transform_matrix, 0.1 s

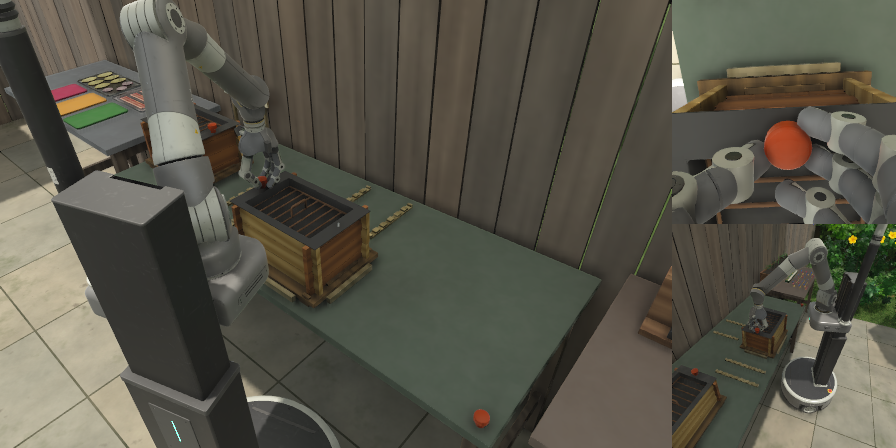R 532 159 238, 1 1 -100, 91 -41 0, 22, tips 0 -21 175, 30 18 178, 0 24 179, -30 5 173. Base. Camera -545 -602 1016, 72 35 -59, 40 -91 -4
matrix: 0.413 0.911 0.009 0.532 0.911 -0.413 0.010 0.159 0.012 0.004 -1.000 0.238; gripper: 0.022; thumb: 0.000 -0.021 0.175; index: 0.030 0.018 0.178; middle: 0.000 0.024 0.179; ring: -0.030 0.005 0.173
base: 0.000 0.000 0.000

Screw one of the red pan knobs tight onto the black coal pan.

matrix: 0.627 0.779 0.006 0.530 0.779 -0.627 0.008 0.161 0.010 0.000 -1.000 0.238; gripper: 0.007; thumb: 0.000 0.000 0.166; index: 0.030 0.007 0.174; middle: 0.000 0.006 0.173; ring: -0.030 0.006 0.174
